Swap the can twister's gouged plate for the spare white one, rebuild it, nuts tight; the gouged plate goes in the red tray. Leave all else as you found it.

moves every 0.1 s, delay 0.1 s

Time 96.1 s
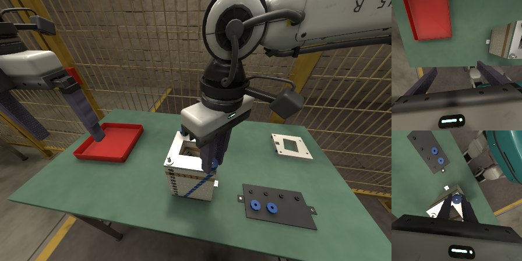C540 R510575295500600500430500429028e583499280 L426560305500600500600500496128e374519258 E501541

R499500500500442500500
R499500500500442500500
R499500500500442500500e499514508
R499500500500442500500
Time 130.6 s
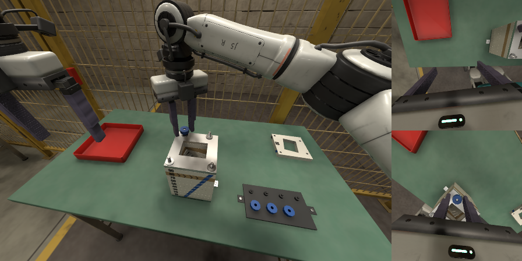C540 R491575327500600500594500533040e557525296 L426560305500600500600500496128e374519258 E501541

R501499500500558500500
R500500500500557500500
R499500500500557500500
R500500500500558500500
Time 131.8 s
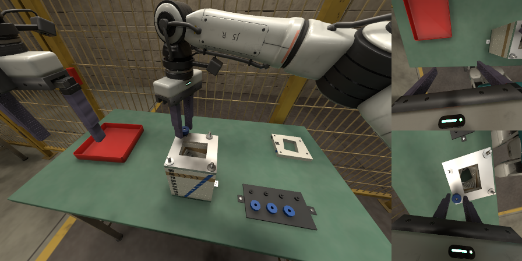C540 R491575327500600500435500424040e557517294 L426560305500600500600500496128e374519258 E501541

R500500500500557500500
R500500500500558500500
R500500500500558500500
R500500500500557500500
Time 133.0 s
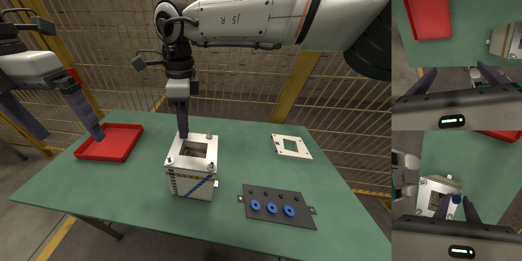C540 R491575327500600500502500600040e555506289 L426560305500600500600500496128e374519258 E501541

hold
R500500500500500500500
hold
hold
R500500500500476500500
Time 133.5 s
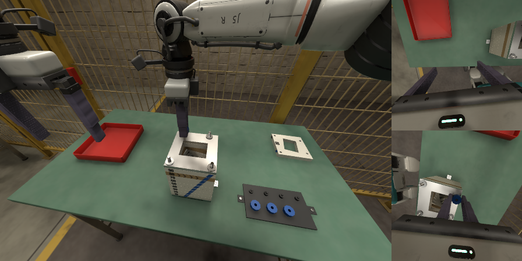C540 R491575327500600500504500600029e555506289 L426560305500600500600500496128e374519258 E501541

R500500500500452500500
R500500500500443500500
R500500501500442500500
R500500501500442500500
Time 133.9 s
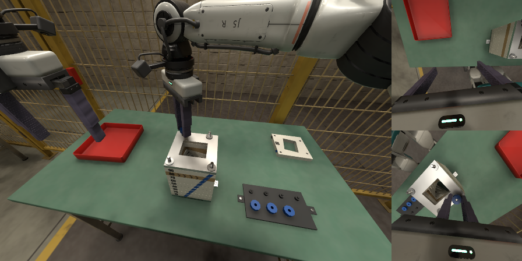C540 R491575327500600500440500580029e556509290 L426560305500600500600500496128e374519258 E501541

R500500501500443500500
R500500501500443500500
R499500502500442500500
R499500502500442500500
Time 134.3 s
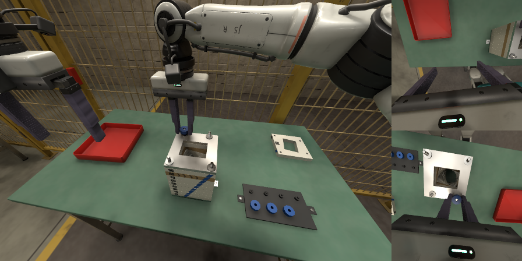C540 R491575327500600500400500506029e557513292 L426560305500600500600500496128e374519258 E501541

R499500502500442500500
R498500502500442500500
R498500502500443500500
R498500501500443501500
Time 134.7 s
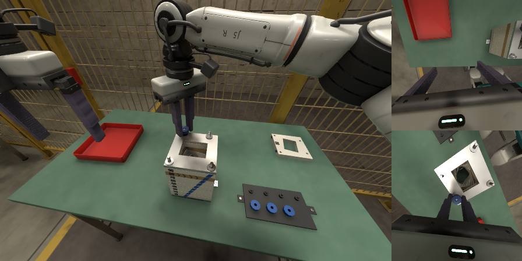C540 R491575327500600500424500435029e557517294 L426560305500600500600500496128e374519258 E501541

R498500501500442501500
R497500501500442500500
R497500501500442501500
R497500500499442501500
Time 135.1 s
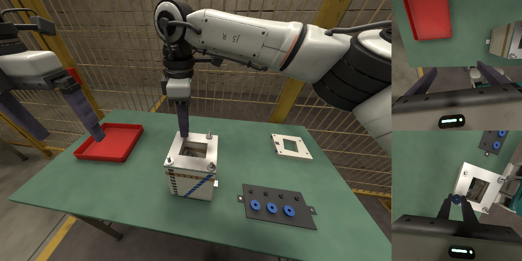C540 R491575327501600500511500401029e557520295 L426560305500600500600500496128e374519258 E501541

R497500500499442500500
R497500500499442500500
R497500499499442500500e499502500
R498500499499442500500
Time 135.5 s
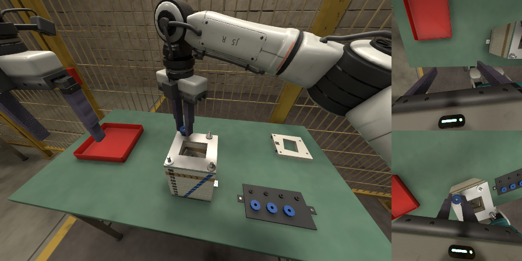C540 R491575327500600501583500444029e557523295 L426560305500600500600500496128e374519258 E501541

R498500499499442500500
R498500499499442500500
R499500499499442500500
R499500499500442500500
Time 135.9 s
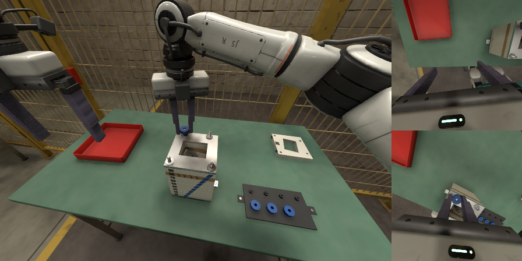C540 R491575327500600500596500527029e557524296 L426560305500600500600500496128e374519258 E501541

R499500499500446500511
R499500499500467500500
R500500499500488500500
hold
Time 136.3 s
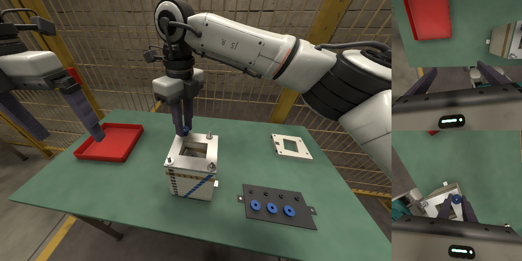C540 R491575327500600500562500578038e557525296 L426560305500600500600500496128e374519258 E501541

R500500500500504500500
R500500500500522500500
R500500500500542500500
R500500500500551500500
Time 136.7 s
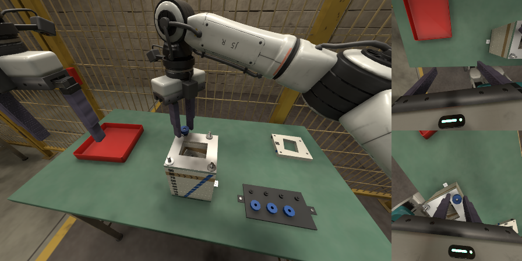C540 R491575327500600500578500563040e557525296 L426560305500600500600500496128e374519258 E501541

R500500500500552500500
R500500501500552500500
R500500500500552500500
R500500500499552500500
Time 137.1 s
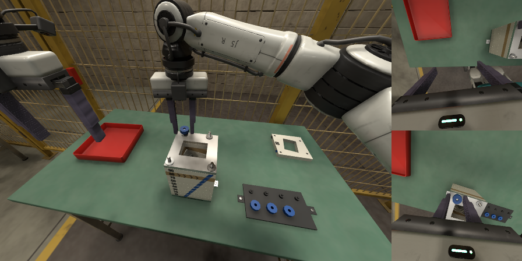C540 R491575327500600501599500490040e557524296 L426560305500600500600500496128e374519258 E501541

R500500500500552500500
R500500500500552500500e501493498
R500500500500552500500
R500499500500552500500
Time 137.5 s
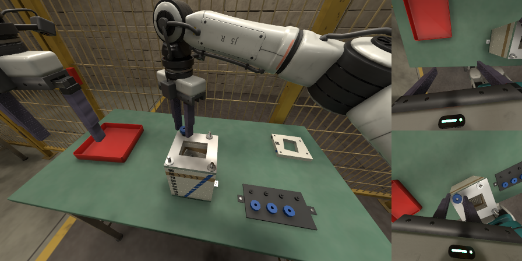C540 R491575327500600500563500422040e557522295 L426560305500600500600500496128e374519258 E501541

R500500500500552501500
R500500500500552500500
R500500500500552500500
R500500500500551500500
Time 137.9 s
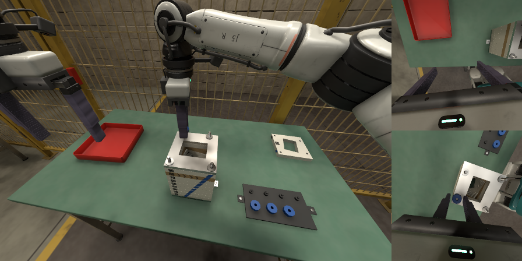C540 R491575327500600500490500401040e557520294 L426560305500600500600500496128e374519258 E501541

R501500500500548500475
R500500500501530500500
R500500500501511500500
hold
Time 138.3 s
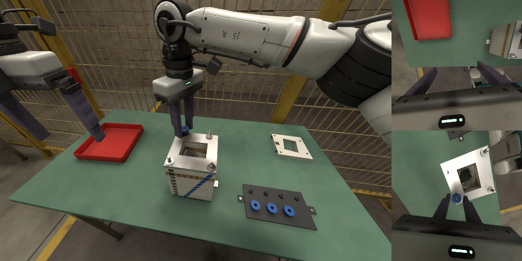C540 R491575327500600500438500421036e557518294 L426560305500600500600500496128e374519258 E501541

hold
hold
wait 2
R500499499499478500500
R500498499499455500500
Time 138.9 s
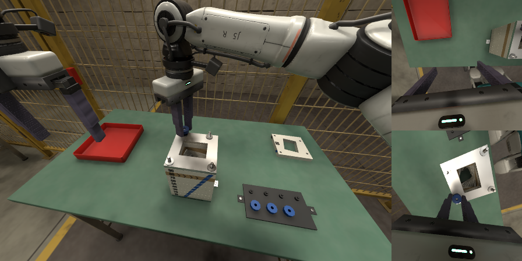C540 R491575327500600500441500419029e558518294 L426560305500600500600500496128e374519258 E501541

R500497500499447500500
R500497500499448500500
R500496500500448500500
R500495500500447500500
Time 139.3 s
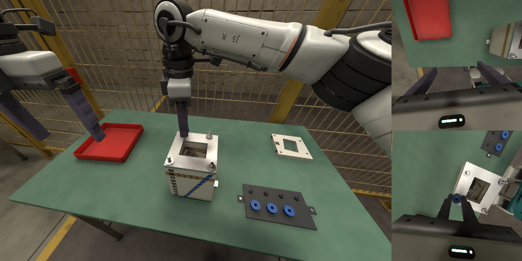C540 R491575327500600500515500401029e557520295 L426560305500600500600500496128e374519258 E501541

R500495500500447500500
R500495501500448500500
R500495501500448500500
R500495501500447500500
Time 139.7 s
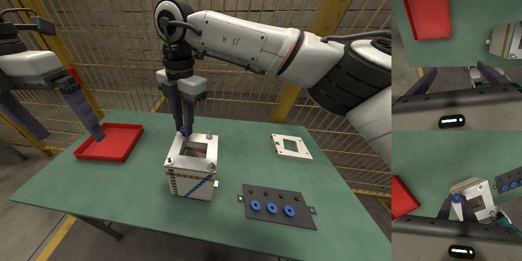C540 R491575327500600500581500442029e558523295 L426560305500600500600500496128e374519258 E501541

R500495501500447500500
R500495501500447500500
R500495502500447500500
R499495502500448500500
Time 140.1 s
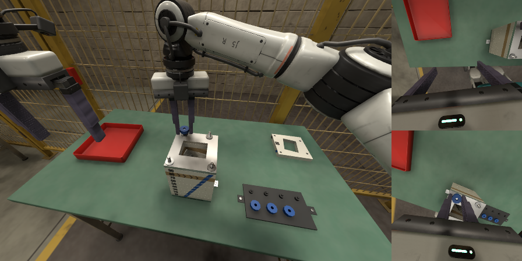C541 R491575327500600500600500508029e557525296 L426560305500600500600500496128e374519258 E501541

R499495502501448500500
R499495501501451501500
R499496501501469501500
R499500501500489500500
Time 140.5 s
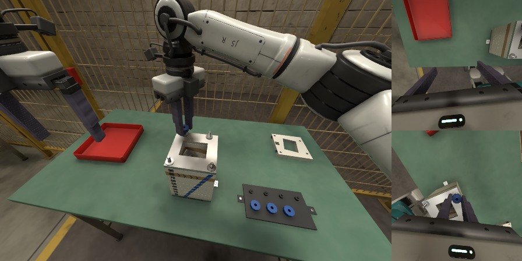C540 R491573327500600500562500579029e557526296 L426560305500600500600500496128e374519258 E501541

hold
hold
R499491500
R502482500501502500500e500486496
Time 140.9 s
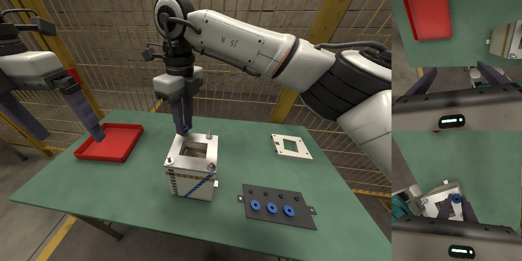C540 R491573327500600499558500581029e556526296 L426560305500600500600500496128e374519258 E501541

R512480498501506500500e513480494
R527485496500510500500e527483495 L502499500500500500460
R543494493499513500500e544493495 L510500501500501500460
R555502490499514500500 L521503503500501500460
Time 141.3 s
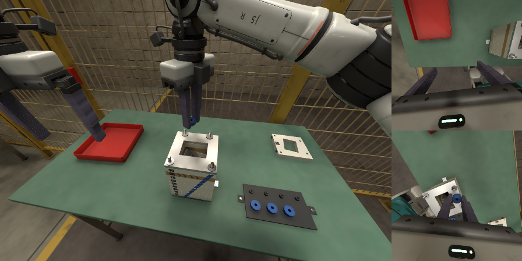C540 R499566326500600501566499575029e562519294 L427560305500600500600500496127e374519258 E501541

R559506484499515500500 L536505506500502500460
R557509478499515500500e559500482 L549506508500503500460
R553517474499515499500e556499477 L556507508500504500460
R549525472499515499500e552508476 L557507508500504500460
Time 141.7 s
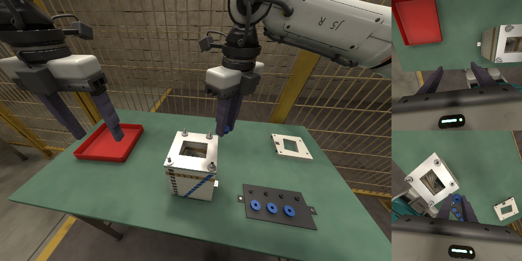C540 R523569318499600501581500558029e587519289 L444562308500600500600500492085e381514267 E501541

R547531472498515500500e549515474 L557507509501503500473
R546534473498515500500 L558507509501503499500e543487527
R546534474499515500500 L557507509500504499500e544490525
R545534474499514499500 L553506508500503499500e544494522
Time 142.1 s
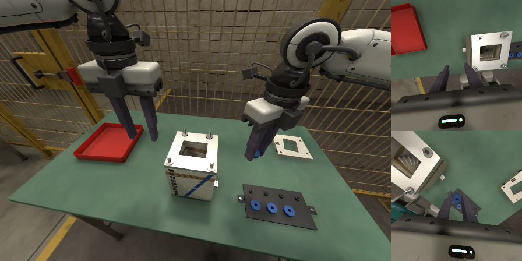C541 R544582306499600500592500538029e610525277 L469565311499600500599501487048e399508280 E501541

R545534474499514499500 L541505507501502499500
R545534473500515500500 L527503505501502499500
R544533473500515500500 L513501502
R544533474499514499500
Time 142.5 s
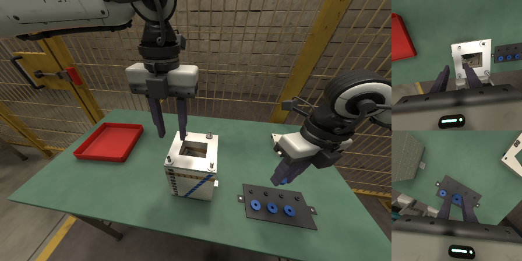C541 R561595296499600500598501520029e627534258 L484567313499600500599500484047e414506287 E501541

R544532475499514499500 L500500501
R541532476500514499500
R530533482500511499500 L500500500
R517532490500508500500
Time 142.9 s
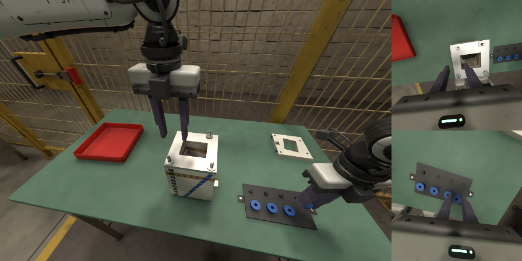C540 R581612284500600500600500496029e636542234 L486567314500600500599500483047e415506288 E501541

R507523497500505500500
R502514499500502500511
hold
R499502500
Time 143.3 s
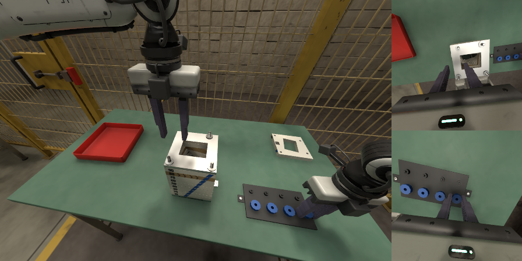C540 R584621282500600500600500490029e637544228 L486567314500600500599500483047e415506288 E501541

R499500501
hold
hold
L500509500
L501519501
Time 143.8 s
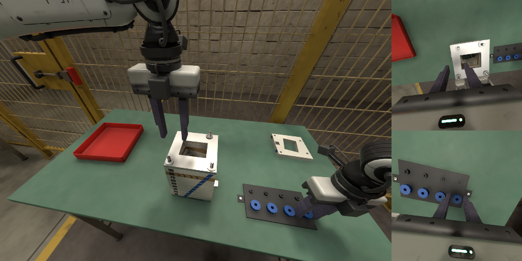C540 R584621282500600500600500490040e637544229 L486567314500600500599500483047e415506288 E501541

L501527501
L500529500
L499527500
L500522500e499506503
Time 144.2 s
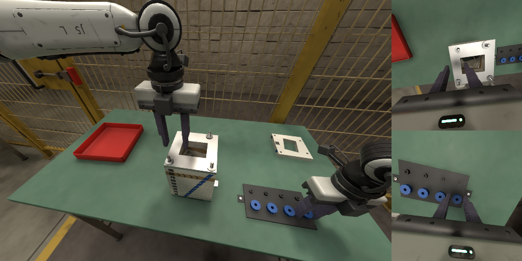C540 R584621282500600500600500490040e637544229 L486578314500600500599500483047e414511290 E501541

L500513500
hold
hold
L500500500500500500491
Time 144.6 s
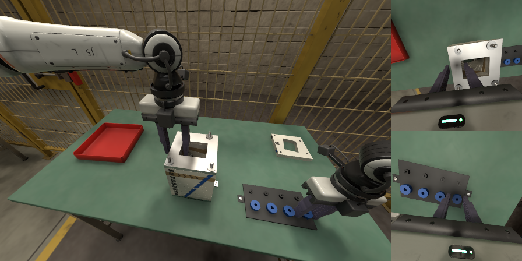C540 R584621282500600500600500490040e637544229 L486584314500600500599500483047e414513291 E501541

hold
hold
hold
hold
hold
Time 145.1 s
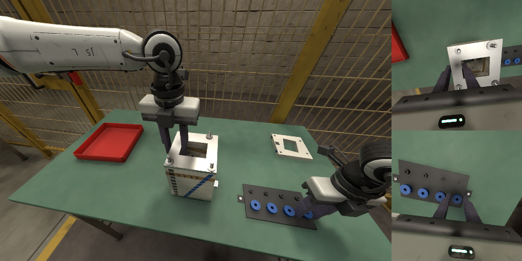C540 R584621282500600500600500490040e637544229 L486584314500600500599500483038e414513291 E501541

hold
hold
L500499500500500500477
hold
L500500500
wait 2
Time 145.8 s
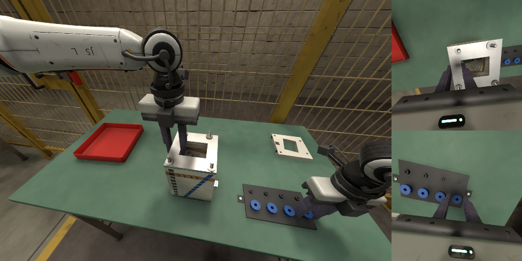C540 R584621282500600500600500490040e637544229 L486584314500600500599500483030e414513291 E501541

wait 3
R500489500 L500495500
R501478501500502500508 L500490500
R503472505500511500500 L501482500
R506473513500522500500 L501476500
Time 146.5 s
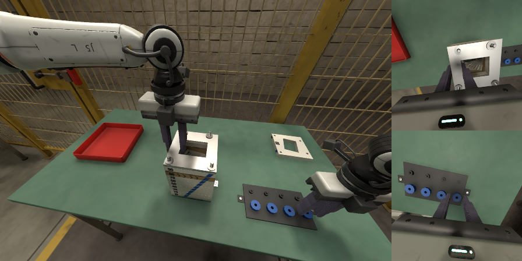C541 R584615282500600500599500487041e637544228 L485582314499600500599501483030e415512291 E501541

R512484530500532499500 L500473500
R520497546499539499500 L500474500
R524504556500543500500 L500475501
R525504559501544500500e491497533 L498477501
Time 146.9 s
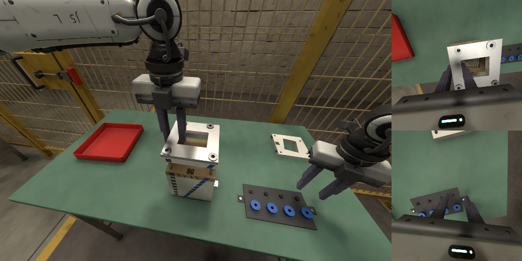C541 R591610298500600499580499440048e636543235 L486571314499600500599501483030e415509289 E501541

R525504559501545500500e488496536 L492481501
R526504559501545499500e486498537 L484487502
R526505559501545499500e482498539 L477494504
R524504556501543499500 L472499505e477504491
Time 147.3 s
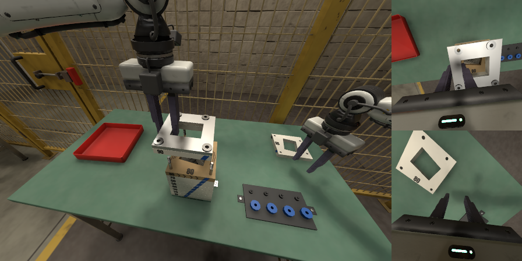C541 R602611323499600499524499403048e631542251 L481565315499600500599501483030e413507287 E501541

R519503544502533499500 L469501505e475505490
R513502530502522499500 L469501504e476506490
R508501515501512499500 L469501504e476507489
L469501504e477508489
